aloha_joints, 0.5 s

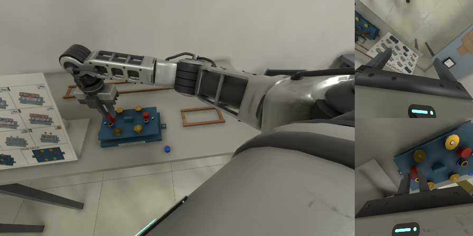R joints 66 9 -66 66 -119 97 88, 520 -43 919, 0 0 -100, -62 -79 0, 21. L joints -21 142 38 63 132 -113 10, 411 368 1353, 0 0 -100, 0 100 0, 110. Torso joints 463. Base. Head -36 52. Camera 101 -44 1329, 50 -36 -79, -59 -81 0
[-0.374, 2.472, 0.671, 1.104, 2.309, -1.975, 0.171, 1.00, 1.152, 0.163, -1.160, 1.157, -2.081, 1.690, 1.541, 0.19, 0.463, 0.000, 0.000, 0.000, -0.630, 0.909]

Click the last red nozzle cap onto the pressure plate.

[-0.378, 2.474, 0.671, 1.100, 2.309, -1.975, 0.169, 1.00, 1.122, 0.158, -1.182, 1.130, -2.106, 1.641, 1.529, 0.00, 0.463, 0.000, 0.000, 0.000, -0.630, 0.909]
